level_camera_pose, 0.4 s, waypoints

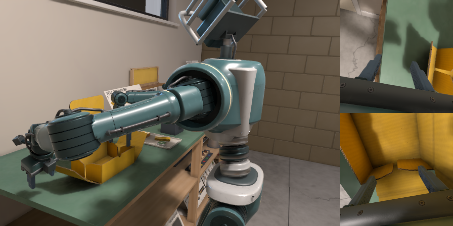R -216 435 1167, 1 100 1, -90 0 43, 90. L -406 440 801, -25 89 39, 50 -23 84, 62. Base. Camera 526, 1 24 97, 100 -5 0
R446609542501600501410500543090 L398610450475589539550477584062 B500500500

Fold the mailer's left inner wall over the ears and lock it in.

R446612542503600500410503543091 L399610454475589539550478584062 B499500500
